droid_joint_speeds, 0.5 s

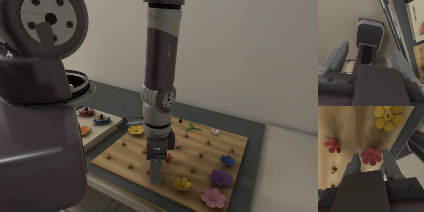R joints 71 16 81 86 1 -2 39, 131 -398 50, 0 1 -100, -93 36 1, 50. L joints -29 23 4 123 0 30 29, 349 29 276, 0 0 -100, 0 -100 0, 94. Torso joints 841. Base. Camera -285 -218 469, 82 -36 -44, -39 -92 4

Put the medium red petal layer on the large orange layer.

[0.00, 0.02, -0.01, 0.00, -0.02, 0.00, 0.02, 0.52, 0.00, 0.00, 0.00, 0.00, 0.00, 0.00, 0.00, 0.00, -0.001, 0.000, 0.000, 0.000]
